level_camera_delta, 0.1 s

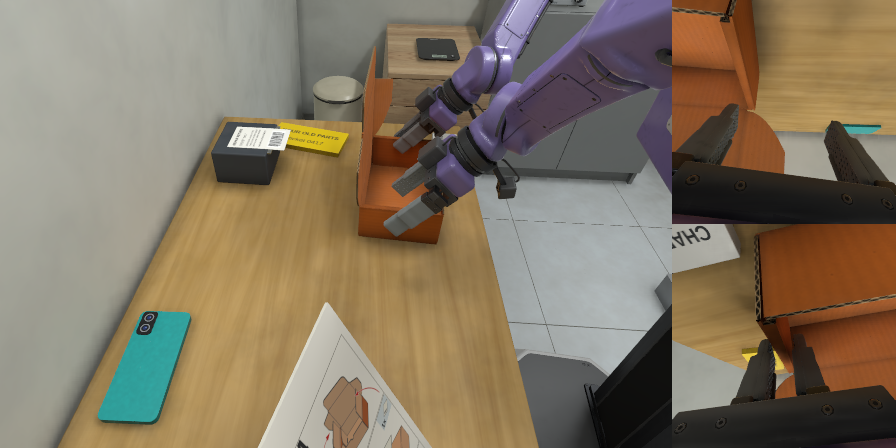R 139 502 781, -63 77 10, -15 1 -99, 22. L 100 447 517, -65 76 7, -21 -8 -97, 94. Base. Camera 566, 0 69 73, 100 0 0

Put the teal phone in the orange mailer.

R514464501503489496540 L468485446484511503500 B500500500
